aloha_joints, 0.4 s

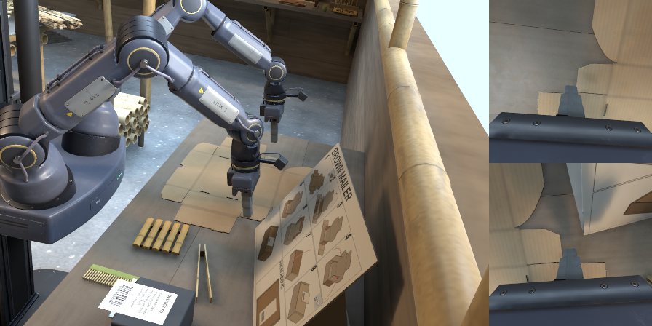R joints -21 52 -1 85 -32 46 46, 549 -35 33, 17 -1 -99, -7 -100 0, 0. L joints 13 39 -5 76 -16 52 -13, 574 375 64, 15 -1 -99, -6 -100 0, 0. Torso joints 441. Base. Camera 605 -1067 691, -7 89 -45, 98 15 13
[0.227, 0.685, -0.092, 1.323, -0.277, 0.902, -0.226, 0.00, -0.373, 0.904, -0.010, 1.477, -0.553, 0.805, 0.799, 0.00, 0.441, 0.000, 0.000, 0.000]

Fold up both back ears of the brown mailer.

[0.249, 0.731, -0.092, 1.349, -0.278, 0.806, -0.234, 0.00, -0.377, 0.903, -0.015, 1.485, -0.558, 0.793, 0.807, 0.00, 0.441, 0.000, 0.000, 0.000]
